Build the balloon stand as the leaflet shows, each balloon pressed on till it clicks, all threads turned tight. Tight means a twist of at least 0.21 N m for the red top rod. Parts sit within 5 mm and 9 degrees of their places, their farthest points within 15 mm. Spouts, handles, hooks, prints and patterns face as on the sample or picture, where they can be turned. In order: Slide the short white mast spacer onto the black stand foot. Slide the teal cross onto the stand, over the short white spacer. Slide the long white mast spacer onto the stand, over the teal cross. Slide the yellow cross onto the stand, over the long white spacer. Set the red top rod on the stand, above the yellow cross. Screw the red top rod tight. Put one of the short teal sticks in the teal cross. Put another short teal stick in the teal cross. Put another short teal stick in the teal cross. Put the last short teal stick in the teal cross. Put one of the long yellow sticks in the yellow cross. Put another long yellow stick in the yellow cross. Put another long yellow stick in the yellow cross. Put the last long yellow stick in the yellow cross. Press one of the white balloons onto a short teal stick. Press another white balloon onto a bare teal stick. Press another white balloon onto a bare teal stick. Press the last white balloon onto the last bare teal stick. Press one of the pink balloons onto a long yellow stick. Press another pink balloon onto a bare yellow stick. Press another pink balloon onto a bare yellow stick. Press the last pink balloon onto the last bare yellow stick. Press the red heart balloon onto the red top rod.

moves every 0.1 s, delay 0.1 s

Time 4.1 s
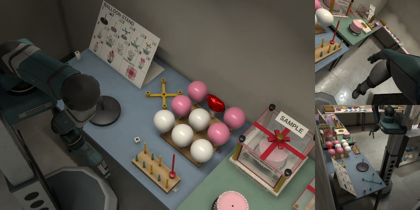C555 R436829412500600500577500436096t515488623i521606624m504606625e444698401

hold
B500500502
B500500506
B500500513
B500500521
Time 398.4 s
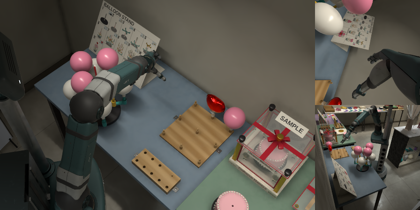C555 R503813518560579512480500598096t515488623i521605624m504606626e444732413

R553517483500510500500
R553517483500509500500
R553517483500509501500
R552518483500509501500
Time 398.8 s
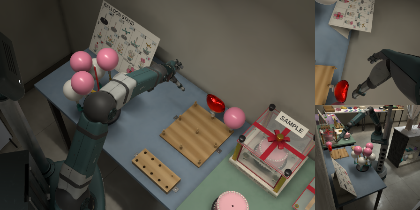C555 R526821511560580504494500600096t515488623i521605624m504606626e453737416

R552518483500509501500
R552517483500509500500
R552517483500508500500
R552517483500508500500
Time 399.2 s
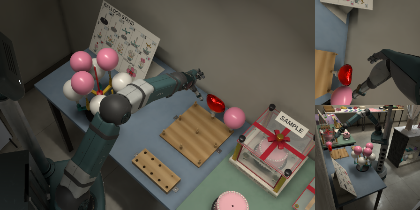C555 R548828504559581496507500600096t515488623i521605624m504606626e464745418

R552517483500508500500
R551519483500508501500
R550521483501508500500
R547526485501507500500
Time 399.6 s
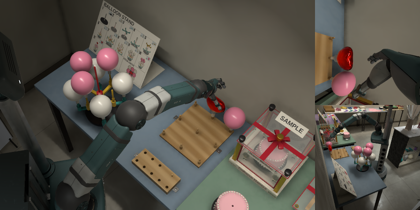C555 R569837497557582489519500598096t515488623i521605624m504606626e476757420

R541530487500506500500
R530534490500504500500
R518535494
R508532497500501499500
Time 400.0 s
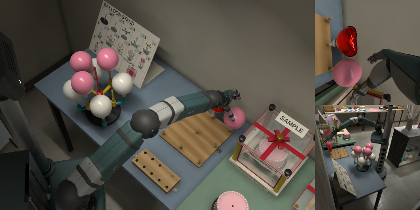C555 R583851492555582485526500597096t515488623i521605624m504606626e485771421

R503528499
R500523500
R499517500
R499509500
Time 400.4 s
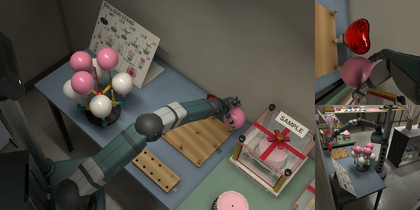C555 R583861492556582485526500597096t515488623i521605624m504606626e487777423

hold
hold
R500500500
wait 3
Rt500509502i500490502m500495500
hold
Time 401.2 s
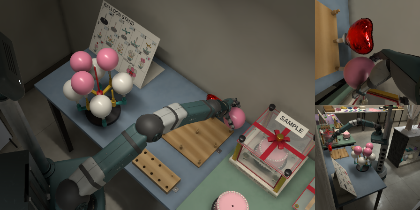C555 R583862492556582485526500597096t515490624i521603625m504605625e487777423

Rt500508501
Rt500501500i500499500m500496500
Rm500495500
hold
Rm500495500
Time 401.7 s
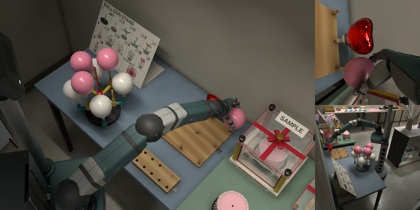C555 R583862492556582485526500597092t515492624i521600625m504598625e487777423

Rm500495500
Rt500504501i500497501m501500500
Rt500510502i500494501m501500500
Rt500514502i500492501m500498500
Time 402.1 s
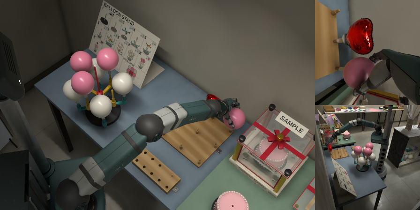C555 R583862492556582485526500597089t515494624i521599625m504597625e487777423

Rt500515502i500491501m500496500
Ri500491502m500495500
Ri500490502
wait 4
R499499499
hold
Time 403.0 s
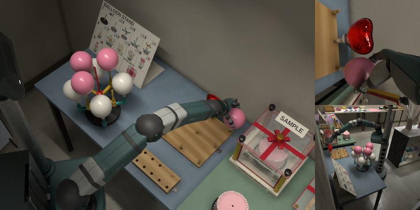C555 R583862492556582485526500597084t515497625i521597626m504595625e487777423

hold
R500500500
hold
R500499500
R500494500
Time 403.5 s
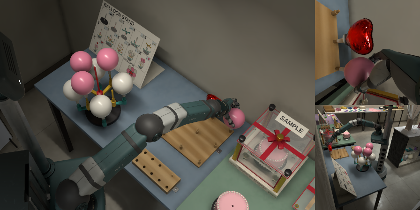C555 R583862492556582485526500597082t515498625i521596626m504594625e487777423

R500487500
R500479499
R498473499
R494463500500500500500t502510501i499492501m500497500
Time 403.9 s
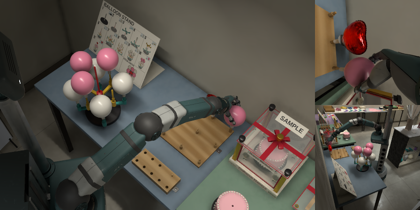C555 R583853492556582485526500597082t515498625i522596626m504594625e486772422

R487456502500499500500
R478454503500498500500
R470457504500497501500
R463462504499496501500
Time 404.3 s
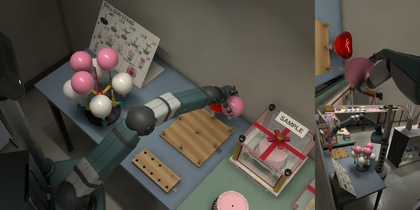C555 R574835493556582487523500597081t516498625i521596626m504594625e478757419

R459467505499495500500
R456471506500495500500
R453474506500494501500
R451477506499494501500t499510501m500497500
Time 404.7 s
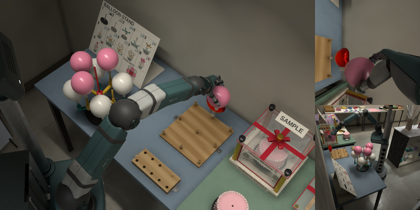C555 R555822496557582492515500599081t516498625i521596626m504594625e466743414

R450480506499493501500
R449483507499493501500
R448485507500493501500
R448486507500492500500
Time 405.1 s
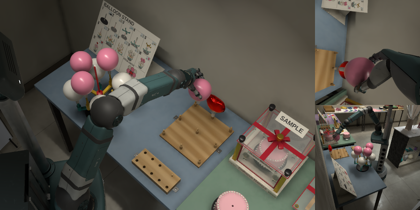C555 R534814498557582497505501600081t515499625i521596626m504594625e453733409

R447487507500492500500
R447487508499492501500
R447488508499491501500
R447488508499491501500
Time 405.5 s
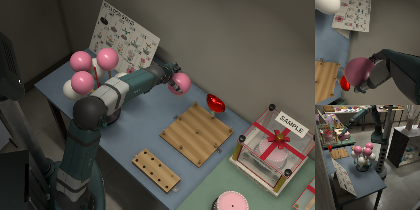C555 R511808501557582504492501600081t515499625i521596626m504594625e443727403

R447488507500491501500
R447488507500491501500
R446488507500490500500
R446488508499490500500
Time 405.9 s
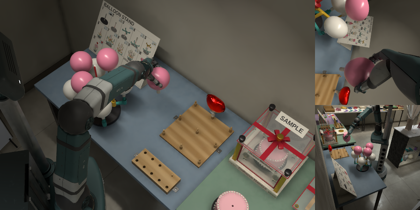C555 R489803504556582512478501598081t515499625i521596626m504594625e434723397

R446488508499490501500
R446488508500490501500
R446489507500489500500
R446491507500489500500
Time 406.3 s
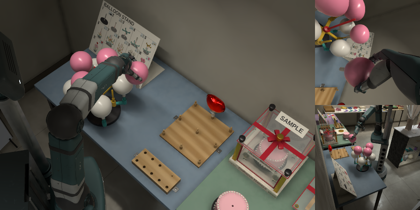C555 R467798508554582520463502593081t515499625i521596626m504594625e429722392

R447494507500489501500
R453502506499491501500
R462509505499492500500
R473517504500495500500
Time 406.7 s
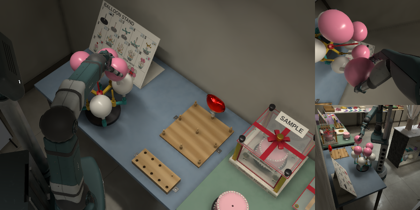C555 R448798510551582526451503587081t515499625i521596626m504594625e426721391

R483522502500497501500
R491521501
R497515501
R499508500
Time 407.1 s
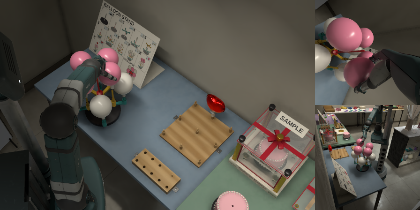C555 R443807511549583527448502586081t515498625i521596626m504594625e426722395

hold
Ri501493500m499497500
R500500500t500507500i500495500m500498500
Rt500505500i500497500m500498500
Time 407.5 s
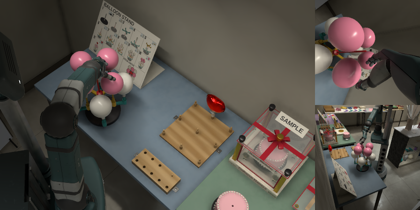C555 R443807511549583527448502586065t515508626i521588626m504590625e426722395

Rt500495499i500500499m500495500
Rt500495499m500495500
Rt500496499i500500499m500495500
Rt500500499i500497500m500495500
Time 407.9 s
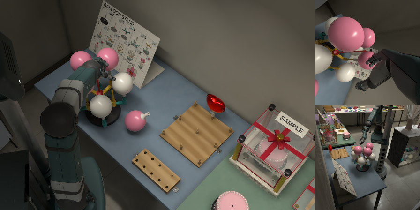C555 R443807511549583527448502586065t515506625i521587625m504585625e426722395

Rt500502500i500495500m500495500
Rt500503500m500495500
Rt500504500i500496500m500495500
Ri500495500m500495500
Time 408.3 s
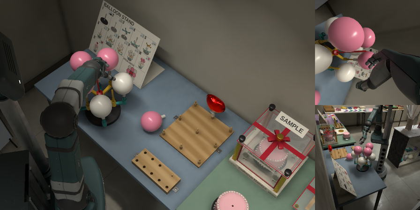C555 R443807511549583527448502586057t515509625i521582626m504579626e426722395

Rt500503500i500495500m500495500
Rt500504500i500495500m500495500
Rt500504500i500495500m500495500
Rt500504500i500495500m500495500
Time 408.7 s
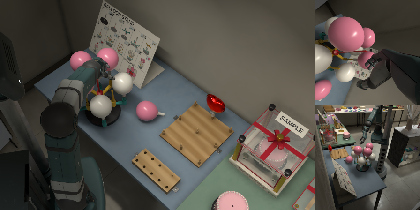C555 R443807511549583527448502586046t515513625i521575626m504572626e426722395

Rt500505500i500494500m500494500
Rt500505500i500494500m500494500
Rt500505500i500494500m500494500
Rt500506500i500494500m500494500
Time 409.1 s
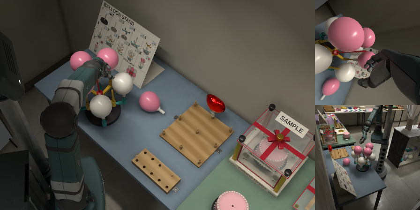C555 R443807511549583527448502586033t515518625i521568626m504565626e426722395

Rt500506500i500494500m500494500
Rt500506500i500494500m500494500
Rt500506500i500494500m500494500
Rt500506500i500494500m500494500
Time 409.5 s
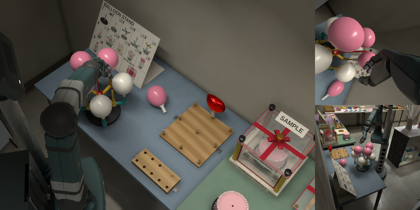C555 R443807511549583527448502586019t516525625i521561626m504557626e426722395

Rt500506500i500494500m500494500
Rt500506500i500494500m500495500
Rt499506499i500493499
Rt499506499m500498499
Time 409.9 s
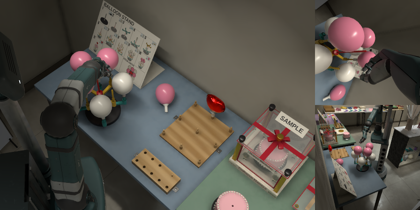C555 R443807511549583527448502586005t515532625i521553626m504551626e426722395

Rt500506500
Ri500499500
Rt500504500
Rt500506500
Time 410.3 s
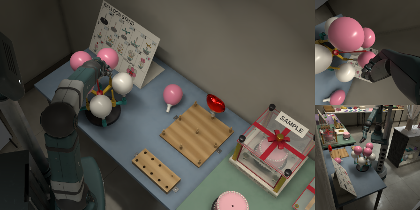C555 R443807511549583527448502586000t515538625i521551625m504550625e426722395

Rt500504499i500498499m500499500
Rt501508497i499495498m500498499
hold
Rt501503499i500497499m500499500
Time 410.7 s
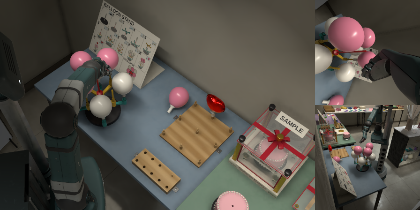C555 R443807511549583527448502586000t515541624i521551625m504549624e426722395

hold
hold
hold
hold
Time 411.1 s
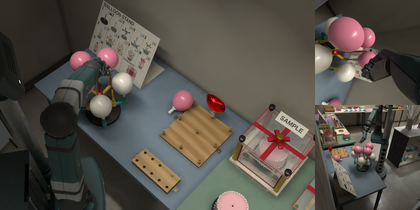C555 R443807511549583527448502586000t515540624i521550625m504549625e426722395

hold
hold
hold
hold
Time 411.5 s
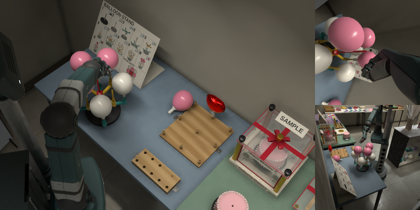C555 R443807511549583527448502586000t515540624i521550625m504549625e426722395

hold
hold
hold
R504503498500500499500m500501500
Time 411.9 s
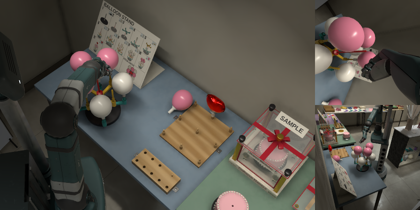C555 R443807511549583527448502586000t515540624i521550625m504549625e426722395

R510508497499500498500t500492502i500509503m500512503
R520515494497501497500t500468503i502534504m500536505
R529521492496501496500t500451499i500550499m500547501
R536525490495502495500t500458496i499541496m501541497
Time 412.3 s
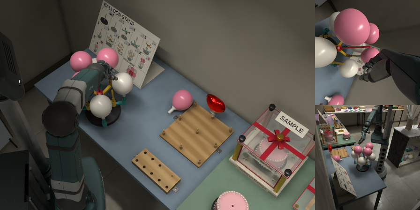C555 R451813509553581524449508586054t515512627i523582629m504582630e427723397

R541528490494502494500i499524495m500525496
R544529494494502494500
R545529498494502495500m500504499
R546528503494502495500
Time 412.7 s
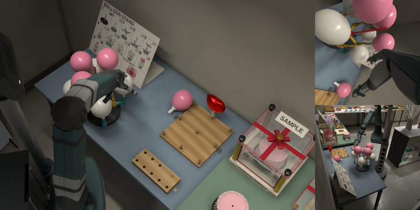C555 R469826506560579515453519586096t515488623i522605624m504606626e433726405

R546526508495501496500t500499500
R546524514495501496500
R545522519495501497500
R543521523496500497500
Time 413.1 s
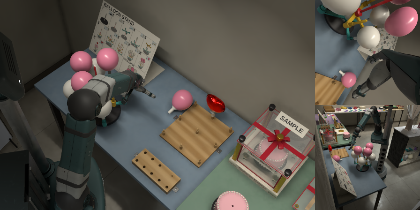C555 R488836511564577508455528585096t515487623i522605624m504607626e442735418

R541521525496500497500
R540522526496500498500
R539524526497499498500
R537527525497499497500
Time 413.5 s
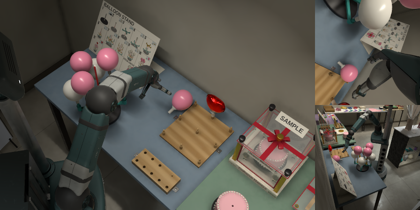C555 R506846522566575503456535583096t515487623i522605624m504607626e452749431

R535530524497499498500
R530535521497499498500
R525540518498499498500
R518541513499499499500
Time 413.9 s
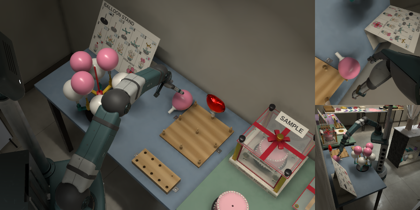C555 R519861531567574501455540580096t515487623i522605624m504607626e461768441

R510537508500499499500
R503528504
R500518501
R499508500
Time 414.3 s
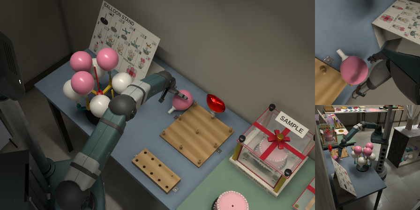C555 R522874533568573501455541580096t515487623i522605624m504607626e463779444

hold
hold
hold
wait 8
R502504500
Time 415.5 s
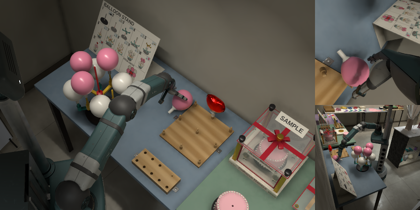C555 R522874533568573501455540580096t515487623i522605624m504607626e463779444

R505509501
R507514501500501500500
R507516500
R507516500500501500500
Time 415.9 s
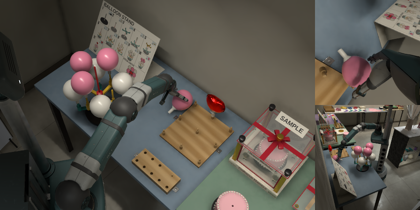C555 R524879534568573501456540580096t515487623i522605624m504607626e465785445

R507515500
R505514500
R504511500
R502505499500500500500
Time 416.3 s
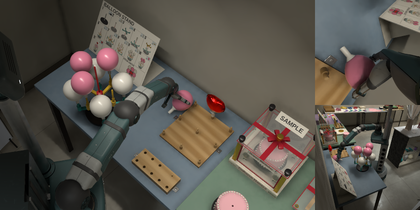C555 R526885534568573500457541580096t515487623i522605624m504607626e466791446

R501502499
hold
R500500500
Rt500506502i499495501m500495500
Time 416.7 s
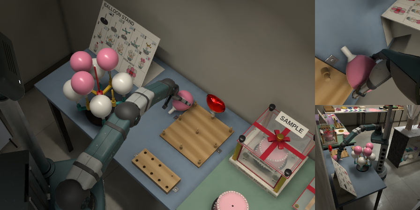C555 R527886533568573500457541580096t515487623i522606624m504607626e466792446

hold
Rm500496500
Rt501503501i500500501m500496500
Rm500496500
Rm500495500
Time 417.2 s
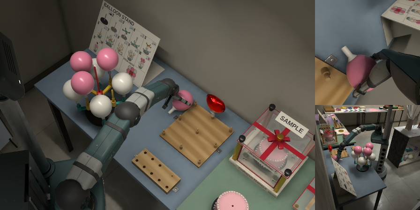C555 R527886533568573500457541580096t515489623i521603625m504600625e466791446

Rt500506502i500495501m500501500
Rt500511503i500492502m500499500
Rt500515503i500491502m500498500
Rt501513503m500497500
Rm500496500
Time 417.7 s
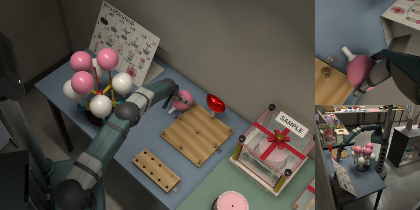C555 R527886533568573500457541580091t514494625i521600625m504599625e466791446

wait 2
R500496500
R500491500
R499485500
R498481499
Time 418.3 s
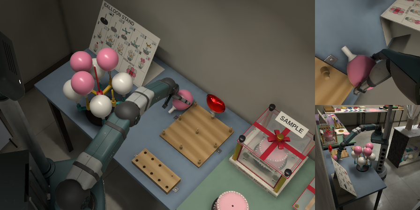C555 R527883534568573500457541580089t515495625i521600626m504598625e466789445

R495481496i499492501m500497500
R490485493
R482489488500499500500
R475492483500498500500
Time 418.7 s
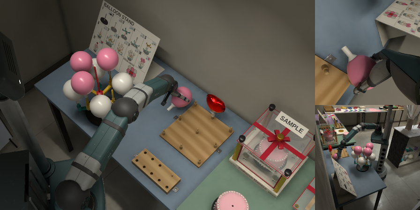C555 R523876531568573500456540580087t515495625i521598626m504598625e464778444

R468495479500497500500
R464498477501497500500
R463500476501496500500
R462500475500496500500
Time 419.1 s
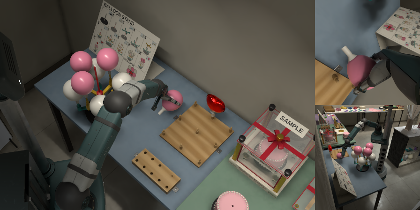C555 R509875523569573504453540579087t515496625i520598626m504597625e457764440

R462500475500496500500
R463500475500496500500
R463501476500496500500
R464502476500496500500
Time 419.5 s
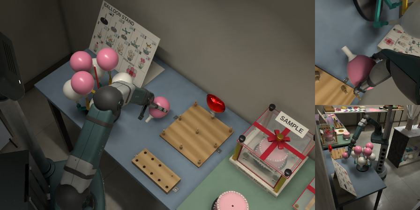C555 R493875512569572509448540576087t515496625i520598626m504597625e451754436

R467504479500496500500
R472507482500496500500t500508501i501494501m500497501
R480511487500497500500
R487514492
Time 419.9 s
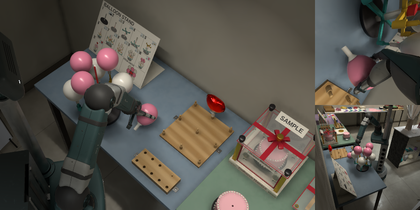C555 R480877504568572514444539573086t515496625i521597626m504597626e446750435

R493515496
R497514499500500500500
R499512500
R500509500
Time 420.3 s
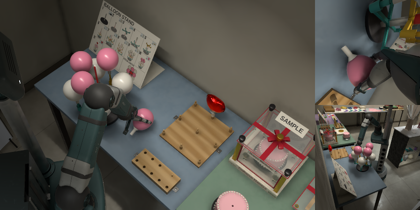C555 R478883502568572514443539572086t515496625i521597626m504597626e447754438

R500505500
hold
hold
hold
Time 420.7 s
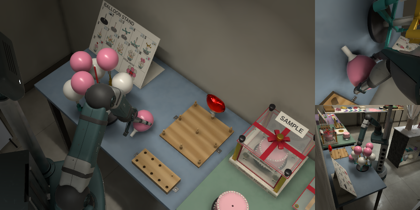C555 R478885502568572515443539572086t515496625i521597626m504597626e447755439

Rt500504501i500497501m500499500
Rt500499500i500500501m500499500
Rt500498500i500502500m500502500
Rt500497499i500504499m500505500
Rt500496499i500506498m500509500
